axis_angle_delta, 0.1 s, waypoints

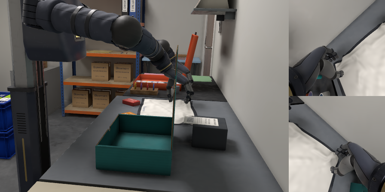R 549 -15 91, 0 0 -100, 100 6 0, 47, tips 15 15 124, 21 77 125, 4 78 126, -12 79 121, -27 80 109. L 563 238 91, 0 0 -100, -99 12 0, 48, tips 16 -15 125, 21 -78 125, 4 -78 126, -12 -78 122, -28 -80 110. Base. Camera 522 -1161 386, -10 97 -24, 99 11 3

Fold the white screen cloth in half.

right position: -4.4 2.8 0.0; rotation: 0.00 0.00 1.00 18.2; gripper: 4.7; thumb: 0.0 -0.1 0.0; index: 0.0 0.0 0.0; middle: 0.0 0.0 0.0; ring: 0.0 0.0 0.0; little: 0.0 0.0 0.0
left position: 2.0 -3.0 0.0; rotation: 0.00 -0.02 -1.00 19.7; gripper: 4.9; thumb: 0.0 0.0 0.0; index: 0.0 0.0 0.0; middle: 0.0 0.0 0.0; little: 0.1 0.1 0.0
base: 0.0 0.0 0.0
